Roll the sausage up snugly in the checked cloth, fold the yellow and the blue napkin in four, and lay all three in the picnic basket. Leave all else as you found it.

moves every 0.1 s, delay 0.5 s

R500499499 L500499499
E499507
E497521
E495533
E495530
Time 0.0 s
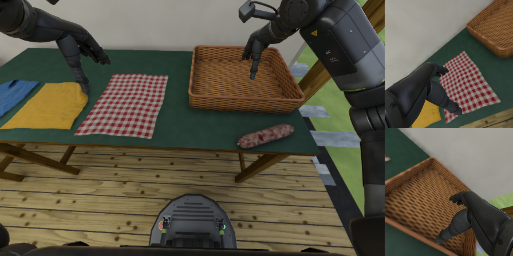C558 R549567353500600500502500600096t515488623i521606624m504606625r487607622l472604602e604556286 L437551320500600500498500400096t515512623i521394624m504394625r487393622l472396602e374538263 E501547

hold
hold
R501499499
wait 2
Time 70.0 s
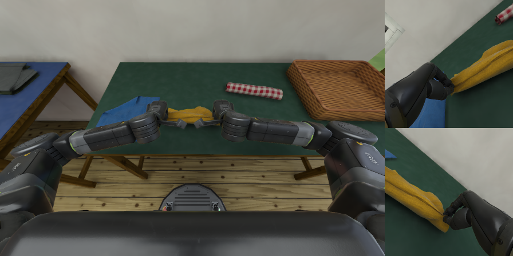C559 R526620331500595531498469595000t515536624i521548625m506549624r488547622l472549609e605586283 L469620330499595531501531405000t514459624i520453625m504449625r487453622l472451609e393592277 E500554

R500507487504500500500e500508493 L500507487504500500500
R500505491503500500500e500505495 L500504490503500500500
R500502495
L500501498
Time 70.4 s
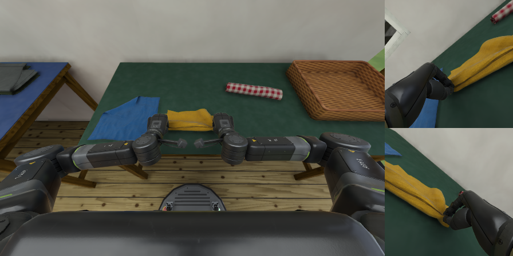C559 R526627323500592540499460592000t515536624i521548625m506549624r488547622l472549609e606591279 L470627323499592539501539408000t514459624i520453625m504449625r487453622l472451609e391597271 E500554

L500500500
R500500500
hold
hold
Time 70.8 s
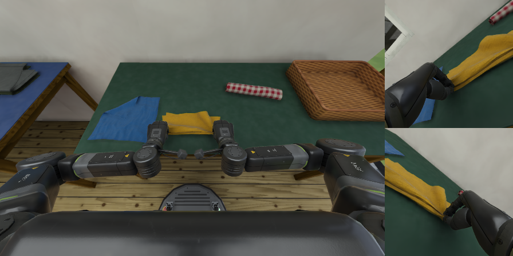C559 R526629320500590544498456590000t515536624i521548625m506549624r488547622l472549609e606594277 L470629319499590543501543410000t514459624i520453625m504449625r487453622l472451609e391599269 E500554

hold
R500500501 L500500501
hold
hold
L500500500
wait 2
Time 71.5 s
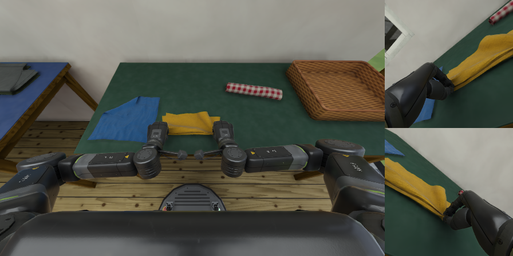C559 R526629320500590544498456590000t515536624i521548625m506549624r488547622l472549609e606594277 L470629319499590543501543410000t514459624i520453625m504449625r487453622l472451609e391599269 E500554

Rt504530486i498485493m499496498r500503500l499503500 Lt505473486i499513494m500507496r500497500l500498500
R500499500t502511495i500502500m499509501r499511501l498510501 Lt502492495i501495501m500494499r499488501l498488502
Rt500488500i500522502m499519501r499522501l498522501 L500499500t501516500i501477501m500484500r498471502l499476501
Rt500479500i500525501m499524501r499524500l500524500 Lt501527501i500474501m500480500r499474500l500475500
Rt500475501i499522499r501516499 Li499475499m500484500r501483499
Ri499513498m500512500r501510499l501510499 Li499487499m500487500r502493498l502491499
R501501499t500486501i499506499m500506500r501506499l502506499 Lt500511501i499495499l501495499
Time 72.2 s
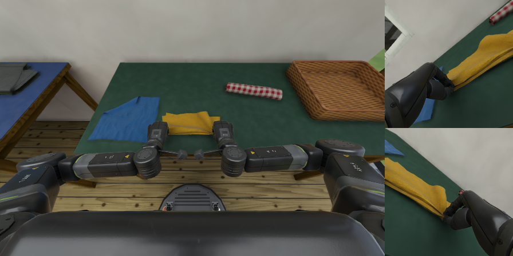C559 R526629320500590544498456590000t515537624i522549625m505550624r487550622l471552610e606594277 L470629319499590543501543410000t514457623i522451625m504448625r487450622l471448610e391599269 E500554

Rt500487501 Lt500511501l501497499
Rt500487501 Lt499512501i500501500m500499500
Rt500487501r500501500 Lt499513501
Rt500486501 Lt499513501
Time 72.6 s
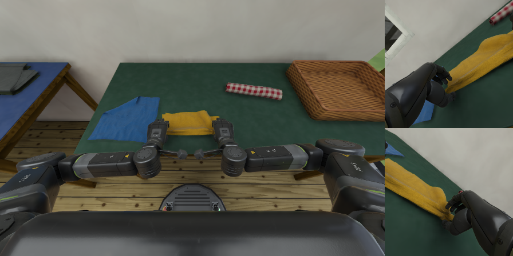C559 R526629320499590544499456590036t515523623i521575625m504574625r487574622l471576610e606594277 L470629319499590544501544410037t515476623i521423625m504427625r487424622l472423610e391599269 E500554

Rt500486502 Lt499514501
R500503499
R500503499t499486501 L500502499t500514501
R500497499t499486501 L500496499t500514501
R500485498t499486500 L500485499t500514501
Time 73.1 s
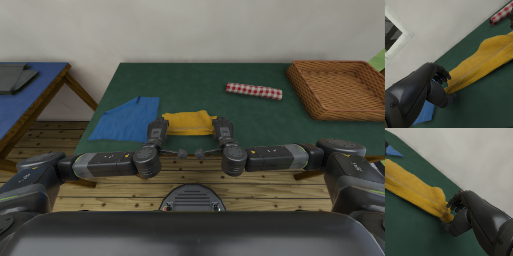C559 R526628320499590544499456590043t515520623i521577625m504577625r488578621l473580609e606593277 L470628319499590544501544410042t515480624i521423625m504422625r488422621l473420609e391599269 E500554

R499476498499498499500 L501475502499502501500t499512500
R498471499499494499500t500502500 L501471506499506501500t500499500
R498477500497489498500t501509500e512478505 L502477509497511502500t500491500
R498487500495485497500t501510500e517475501 L501487510495515503500t500490500e482473505
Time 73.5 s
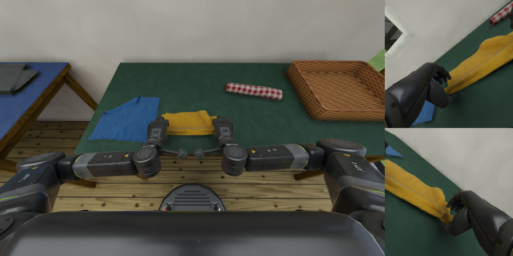C559 R526627320499590544499456590047t515515625i521577625m504577625r488578621l473580609e606593278 L470627319499590543501543410047t515484624i521423625m504422625r488422621l473420609e391599269 E500554

R497495499494483497500t500507500e519475497 L502494512494518503500e480471502
R497497499494482497500 L501497513494518503500e481472499
R497498498494481497500 L502498513494518503500e484475499
R497498499494481497500 L502498513494518503500e487476500
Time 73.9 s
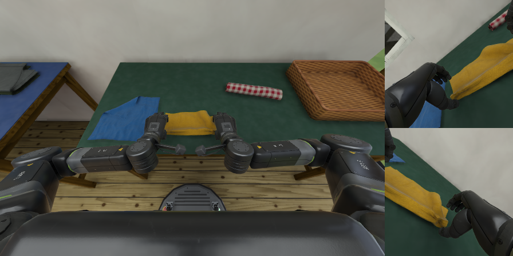C559 R525618320498591541491459591054t515509625i521577625m504577625r488578621l473580609e608588279 L470618321501591541494541409053t515491625i521423625m504422625r488422621l473420609e389594272 E500554

R496498499494482497500 L502498513494519502500e490478501
R496498499494482497500 L502498514494519502500e492479503
R496498499494482497500 L502498514494518503500e496481506
R497498499494482497500 L503498514495518503500e499480508
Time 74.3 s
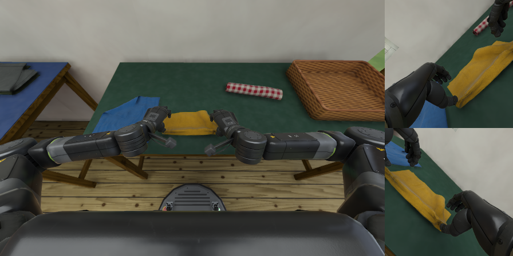C559 R524617319493594533467467588047t515516625i521577625m504577625r488578621l473580609e615578278 L471617325506594532469532410047t515485625i521423625m504422625r488422621l473420609e383583273 E500554

R496498499494482497500 L503499512494518503500
R495498499494482497500 L504498511494518503500
R493498499494482497500 L505498510494518503500
R492499499494482497500 L507499509494518502500
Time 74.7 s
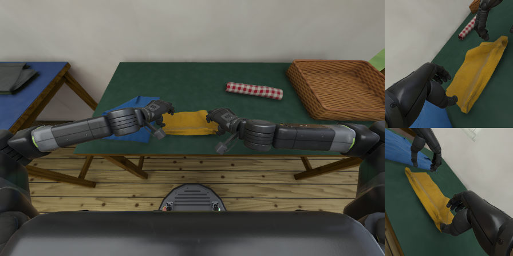C559 R522616318490597522444476579047t515516625i521577625m504577625r488578621l473580609e619570277 L472616331509597522446523419047t515485625i521423625m504422625r488422621l473420609e380575274 E500554

R489499499495482497500 L510499508495518503500
R485499499497481497500 L514500507497519503500
R481500498498481497500 L518500506498520503500
R478501498498481497500 L522501504498519503500
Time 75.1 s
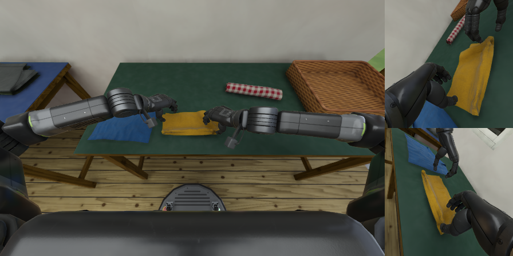C559 R519616318491599510423486562047t515516625i521577625m504577625r488578621l473580609e619563279 L474616336509599511424514436047t515485625i521423625m504422625r488422621l473420609e381568279 E500554

R475501498499481497500 L525501502499519503500
R474502499499481497500e473493525 L526502501499519503500
R473502499499481497500 L527502500500520503500e529501522
R473502499499481497500 L527502499500519503500
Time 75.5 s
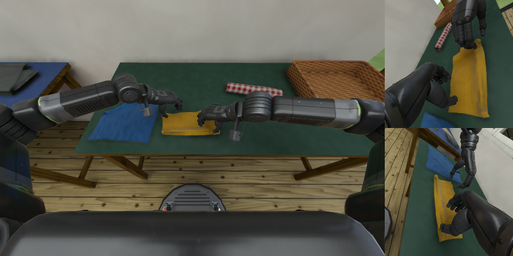C559 R514616317493600504410492544047t515516625i521577625m504577625r488578621l473580609e614558285 L479617338507600504411508454047t515485625i521423625m504422625r488422621l473420609e387566286 E500554

R476501499500483497500 L524500499500517503500
R481501499500487498500 L518500499499513502500
R489500498500492499500 L512499499500508501500
R495500498
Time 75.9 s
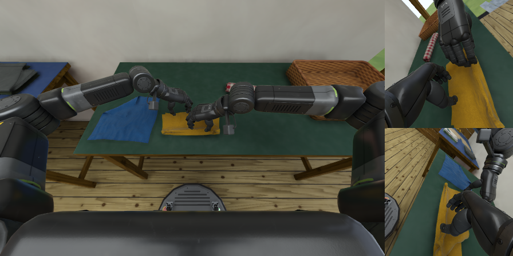C559 R504617317497600501402497519047t515516625i521577625m504577625r488578621l473580609e604555294 L489617339503600501402504479047t515485625i521423625m504422625r488422621l473420609e398566295 E500554

R499499499500499500500
L499499499500500500500
hold
hold
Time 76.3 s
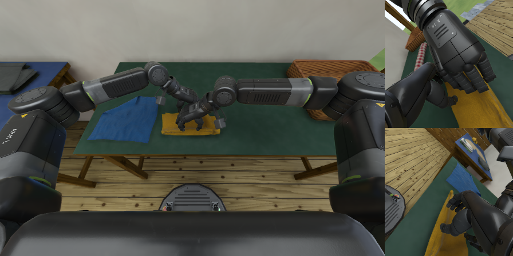C559 R497618317500600500400500500047t515516625i521577625m504577625r488578621l473580609e595556300 L497618339501600500400501498047t515485625i521423625m504422625r488422621l473420609e407567300 E500554

R502508502 L502508503500500501500
R504517506 L505517506
R506523508 L506523507
R505524507501500500500 L506523507
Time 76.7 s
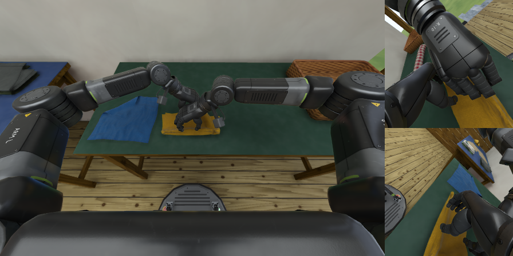C559 R496618317500600500400500499047t515516625i521577625m504577625r488578621l473580609e594556300 L497618339500600500400500499047t515485625i521423625m504422625r488422621l473420609e407567300 E500554

R503521503 L503520504500500500500
R501516500e498506500 L502516501
R500510499 L500510499
R500506499 L500507499
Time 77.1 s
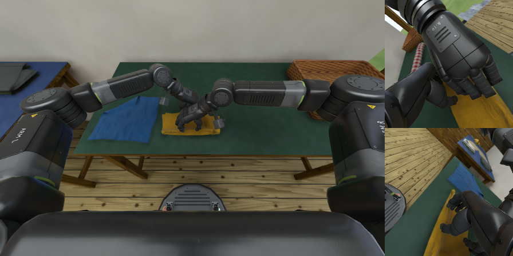C559 R497624319500600499400500499047t515516625i521577625m504577625r488578621l473580609e594560300 L498624341500600500400500499047t515485625i521423625m504422625r488422621l473420609e410570301 E500554

R500505499 Lt500498500
Rt500501500 Lr500502500l500502500
L499505499t501494499i500502500m500501500r500505500l500506500
Rt500502499i501500500 Lt501489499i500504500m500502500r500505500
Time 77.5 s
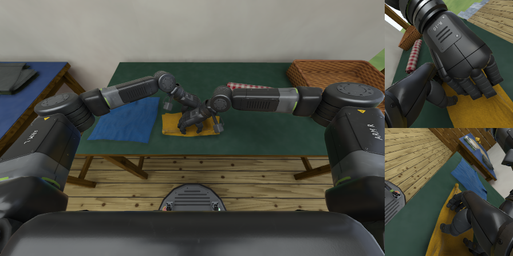C559 R498630320500600501400500499047t515515625i521577625m504577625r488578621l473580609e594563300 L499630343500600500400500499047t515485625i521423625m504423625r488422621l473420609e412573301 E500554

Li500505500r500504500
Rt500503500 Lt500494499m500502500r500503500l500502500
Lm500502500r500503500l500503500
Ri500501501m500501501 Lt499500500m500502500r500503500l500503500
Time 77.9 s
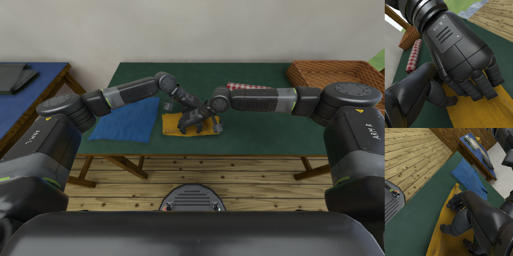C559 R498631321500600501400500499047t515515625i521577625m504577625r488578621l473580609e594563301 L499631343500600500400500499047t515485625i521424625m504423625r488424621l473422609e413574302 E500554

Ll500503500
Ri500500501m500500501r500499500l500498500 Lr500502500
Rt500505500i500495500m500495500r500495500l500495500 Lt500492499i500506499m500503500
R501504499i500494500l500495500 Lt502480495i500512498m500507499l500501500
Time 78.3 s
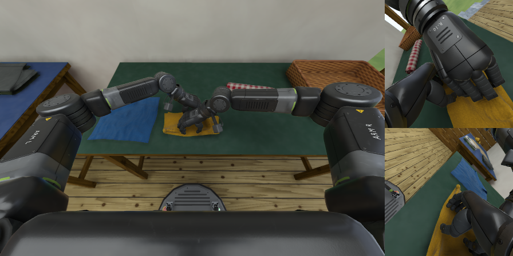C559 R498631321500600501400500499046t515516624i521577625m504577625r488578621l473580609e594563301 L500631343500600500400500499035t515476623i521427625m504426625r488430621l472427609e413574302 E500554

Rt500505500i500494500m500494500r500495500l500495500 Lt503470490i500517496m500509498r500501500
Rt500505500i500494500m500495500r500495500l500495500 Lt502475490i500515496m500509498r500503500l500503500
Ri500494500m500495500r500495500l500495500 Lt501483493i500513497m500507499r500505500l500505500
Rt500504500i500494500m500495500r500495500l500495500 Li499512497m500506499r500505500l500505500
Rt500505500i500494500m500495500r500495500l500495500 L499504499t501489496i499513497m500506499r500504500l500505500
Rt500505500i500494500m500495500r500495500l500495500 Lt501487495i499514496m500506499r500504500l500504500
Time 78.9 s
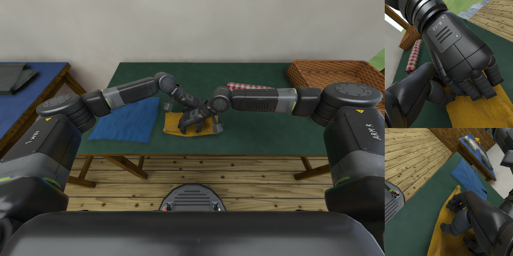C559 R498630321499600501400499499040t515518624i521573626m504573625r488573621l473575609e594563300 L499631343500600500400500499016t516464621i521435624m504432624r488432621l472430609e413574301 E500554

Rt500505500i500494500m500495500r500495500l500495500 Lm500506499r500504500l500503500
Rt501506500i500494500m500495500r500495500l500495500 L498505499t502485493i500515495m500507498r500504500l500503500
Rt501506500i500494500m500495500r500495500l500495500 Lt502484493l500503500
Rt501506500i500494500m500495500r500495500l500495500 Li500516495m501507498r500502500
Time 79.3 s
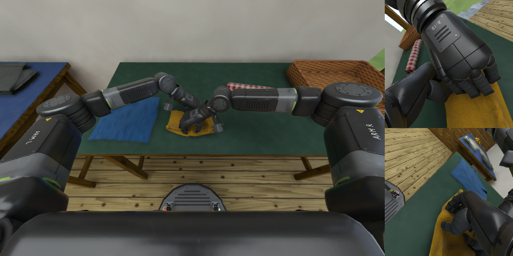C559 R498630321499600501400499499030t515521624i521567626m504566625r488567621l473569609e594563300 L499631343500600500400500499001t517454618i521439623m504438623r488437621l472435609e413574301 E500554

Rt500507500i500494500m500495500r500495500l500495500 L498505499
R501504498t500507500i500494500m500495500r500495500l500495500 Lt501483492i499517494m501508497r500502500l500502500
Rt500507500i500493499m500495500r500495500l500495500 L498505498t501482492m500508497r500502500
R501504499t500503499i500493498m500494499r500495500l500495500
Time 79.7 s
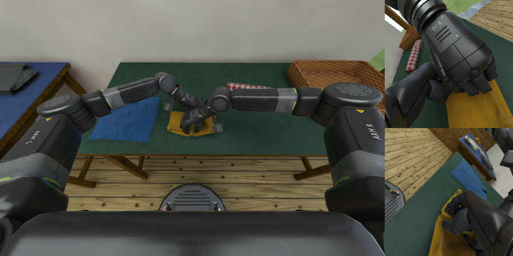C559 R498630321499600501400499499019t515526625i521559626m504560625r488561621l472563609e594563301 L499631343501600500400501499000t517454619i521440624m504439624r488442621l472439609e413574302 E500554

R501504499m500494499r500495500l500495500 Lt502482491i499518494m500508497
Rt501507498i500497499m500498499r500494500l500495500 L499504499t502482491m501509497r500501500l500501500
Rt502520495i499492497m500497498 Lt502481491i500519493
Rt504532488i498486493m500494496 Lr500502500l500502500
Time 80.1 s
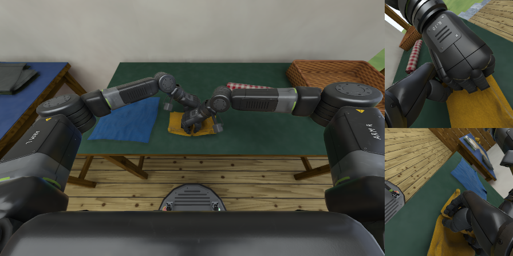C559 R498630321500600501400500499008t514530625i521553626m504554626r488555622l472556609e594563300 L499631343501600500400501499000t517455620i521440625m504440624r488443621l472442609e413574301 E500554

Rt505537483i498481491m501491495 Lt502480490i500520492m500509496
Lr500502500
Ri495482491
Ri497480491
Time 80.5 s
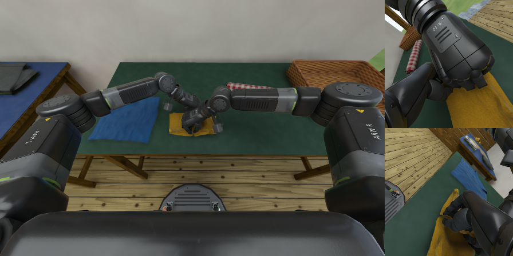C559 R498630321500600501400500499004t514531625i521549625m504551625r487548622l472550609e594563300 L500630343501600500400501499000t517454620i520440625m504441625r488445622l472443609e413574302 E500554

hold
Rm500490495 L499505499
R501505498t505534484
hold
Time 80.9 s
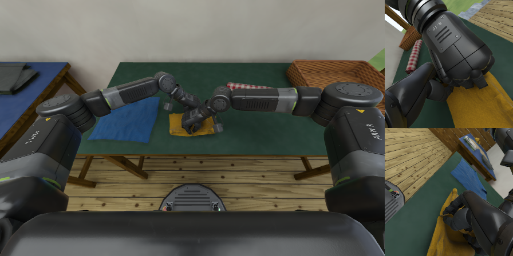C559 R498630321499600501400499499000t514536624i521550626m505551625r487547622l472549609e594563300 L499630343500600500400500499000t518455620i521440625m504441625r488446622l472445609e413574301 E500554

hold
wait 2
R503499498 L500500499
R505493498 L502494499
R506486499 L505486499
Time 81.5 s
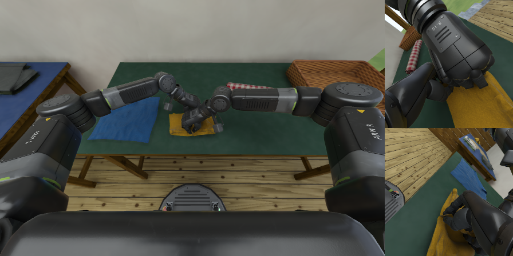C559 R498630321499600501400499499000t514536624i521549625m504551625r487547622l472549609e594563300 L499630343500600500400500499000t518455620i521440625m504441625r488447622l472445609e413574302 E500554

R507480498t505534484 L507479499t501479490
R509477498 L509475498l501501500
R511477498 L511476499m501509496
R515476499 L515475499i499522492r500501500
R520473500 L520472500t501479489l500501500
R523471499e519484488 L524471500e519483510
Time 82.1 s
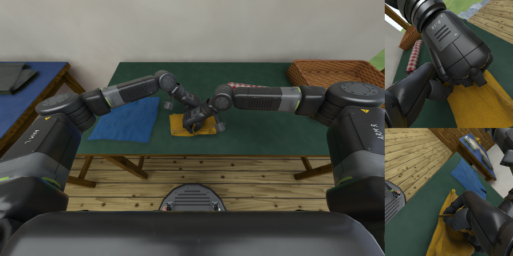C559 R500626320500600500400500499000t514536624i521550625m504551625r487547622l472549609e596561299 L501626342500600500400500499000t518454620i521439626m504442625r488447622l472445609e413571302 E500554

R525470499 L525471500m500510496r500501500
R526471499 L526471499
R526471499 L526470499t501478489l500501500
R525470499 L526470499t501477488i498523491r500501500
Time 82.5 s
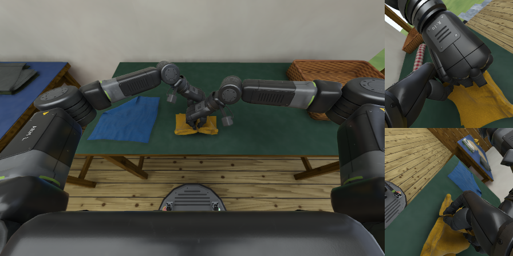C559 R505617320500600501400500499000t514536624i521550625m504551626r487547622l472549609e602556296 L506617342500600500400500499000t518454621i521439626m505442625r488447622l473446609e417567304 E500554

R524472499 L525471500
R520477499 L519477499
R514484499 L513483499m500509496
R506491499 L506491499
